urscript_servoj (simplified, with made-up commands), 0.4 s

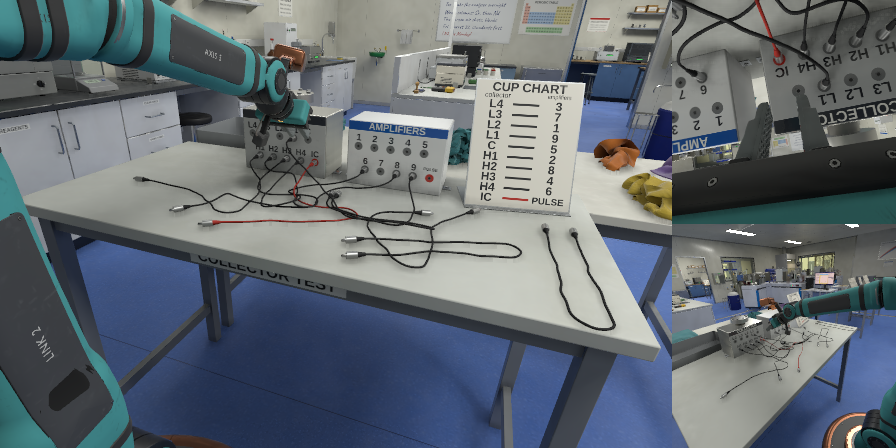R joints 1 -11 116 1 22 -1, 711 -15 147, 80 -1 -60, 2 100 0, 27. Camera -182 -386 364, 86 26 -43, 30 -95 3
servoj([0.0241, -0.1962, 2.0306, 0.0137, 0.3780, -0.0146])
rq_move(193)

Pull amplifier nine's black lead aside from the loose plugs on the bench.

servoj([0.2122, -0.2555, 2.1609, 0.4503, 0.3948, -0.5560])
